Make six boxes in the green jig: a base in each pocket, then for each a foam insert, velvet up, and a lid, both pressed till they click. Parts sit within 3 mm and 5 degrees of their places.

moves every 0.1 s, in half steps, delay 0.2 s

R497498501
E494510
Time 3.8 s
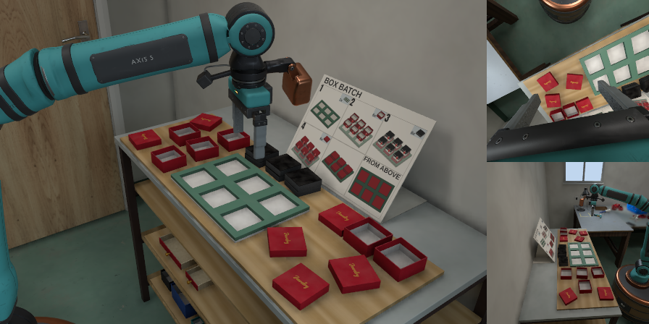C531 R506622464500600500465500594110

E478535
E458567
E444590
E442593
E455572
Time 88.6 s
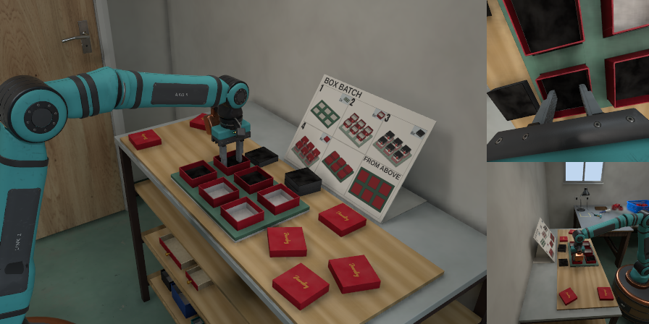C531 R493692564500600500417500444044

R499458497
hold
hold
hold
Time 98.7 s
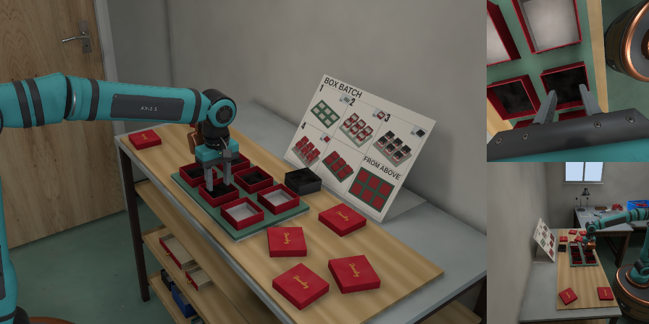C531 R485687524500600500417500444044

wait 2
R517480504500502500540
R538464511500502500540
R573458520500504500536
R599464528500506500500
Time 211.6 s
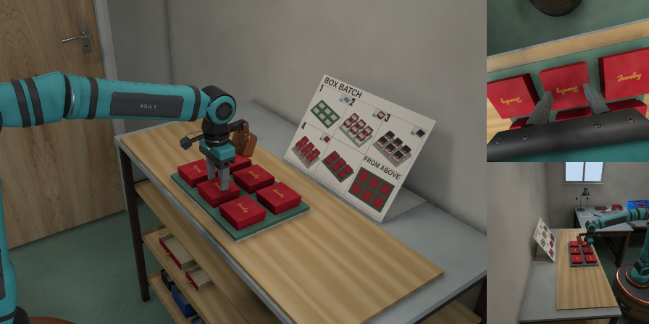C531 R485685524500600500442500582058

R498522499
R498518499
R498502499
R498484499
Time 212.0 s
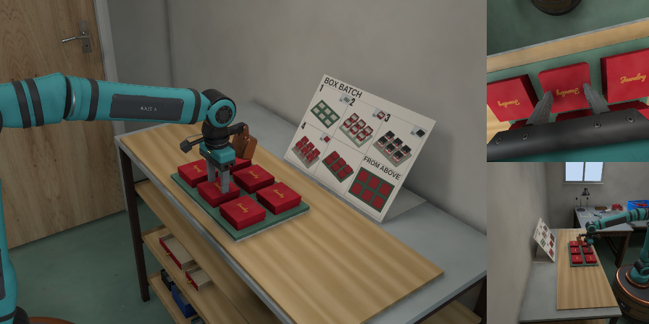C531 R485687524501600500442500582058

R498482499
R498482499
hold
hold
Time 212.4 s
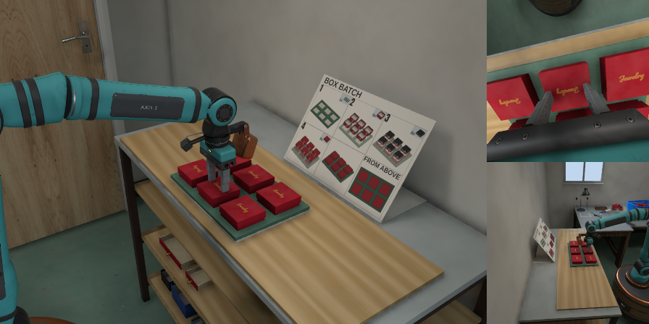C531 R485686524500600500442500582058

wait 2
R498504499
R498514499
R498522499
R498526499
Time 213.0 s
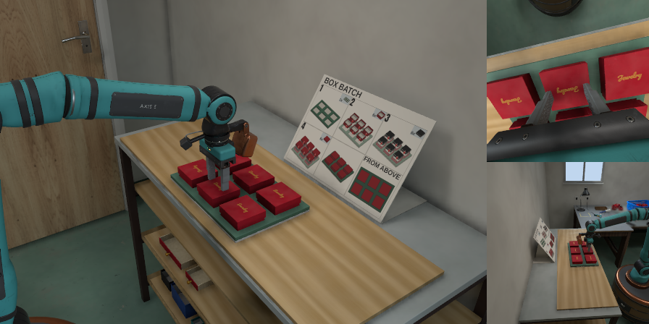C531 R485685524500600500442500582058

R498524499
R498530499499500502500
R498532499
hold
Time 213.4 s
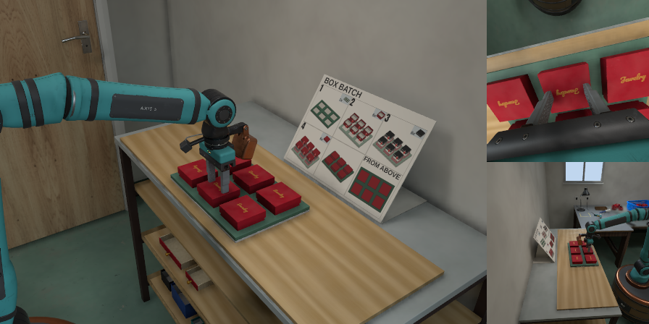C531 R485687524501600500442500582058

hold
R498538499
R498542499
R498544499
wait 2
R498524499
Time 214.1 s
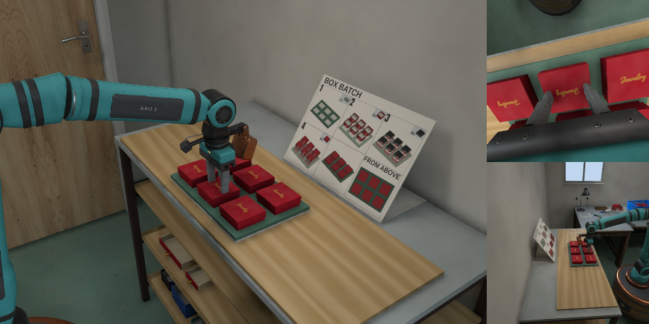C531 R485687524500600500442500582058

R498508499
R498494499
R498482499
R498482499
R497482498
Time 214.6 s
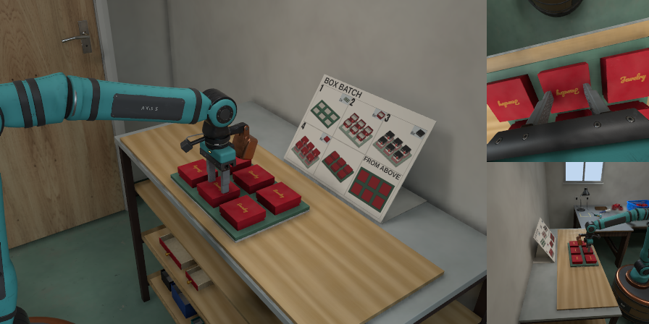C531 R485687524499600500442500582058

hold
hold
hold
hold
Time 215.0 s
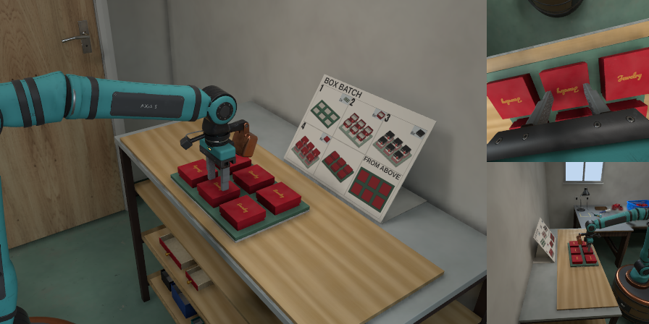C531 R485685524500600500442500582058

R498498499500500500540
hold
hold
hold
hold
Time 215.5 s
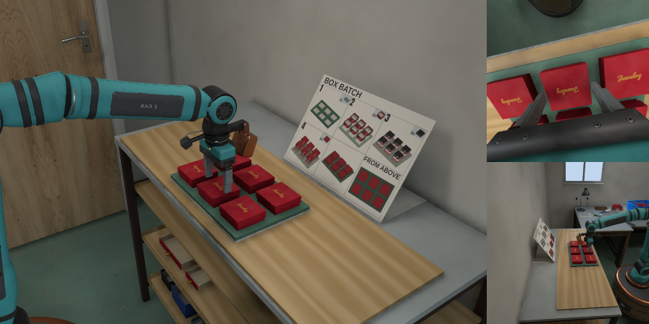C531 R485685524500600500442500582096

hold
R498504499
R498518499501502498500
R500526497
R500528497
R500520497500502500500
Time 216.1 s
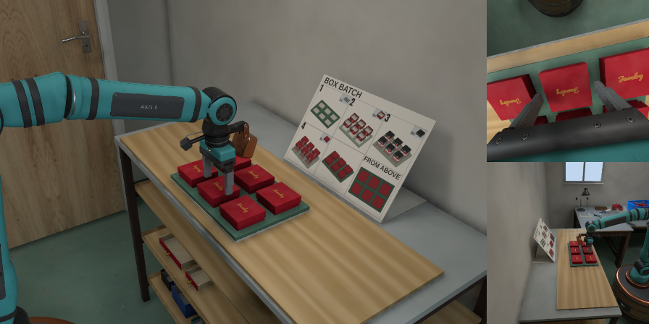C531 R485686524500600500442500582098

hold
hold
hold
R498498499
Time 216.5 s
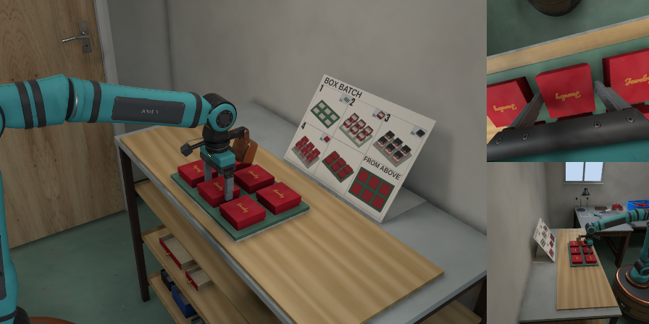C531 R485690524500600500443500582098

hold
R498498499500500500487
hold
hold
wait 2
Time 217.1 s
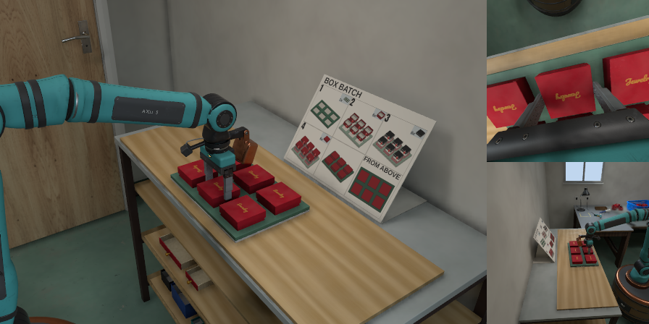C531 R485690524500600500443500582088

R498498499500494500500
R498498499500490500500
R498498499500488500500
R498498499502488501500
R498496499
R498492499
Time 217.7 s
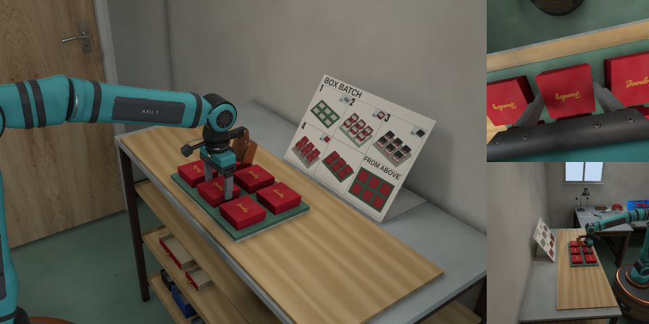C531 R485690524500600499440500580088

R498490499
R497488500
R497486500
hold
